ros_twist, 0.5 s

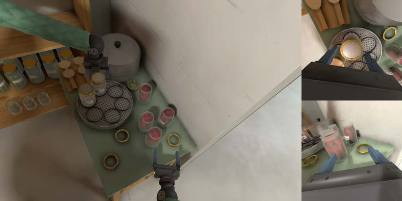R 749 -190 884, 82 55 -17, 56 -83 0, 96. L 798 322 997, 0 0 -100, 65 -76 0, 85. Base. Camera 374 -191 1811, 51 22 -83, 61 -78 16

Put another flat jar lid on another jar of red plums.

right_twist: {linear: {x: -0.048, y: 0.067, z: 0.027}, angular: {x: 0.00, y: 0.00, z: 0.00}}
right_gripper: {position: 0.096}
left_twist: {linear: {x: 0.048, y: 0.185, z: 0.029}, angular: {x: 0.00, y: 0.00, z: 1.26}}
left_gripper: {position: 0.083}
cmd_vel: {linear: {x: 0.000, y: 0.000}, angular: {z: 0.000}}
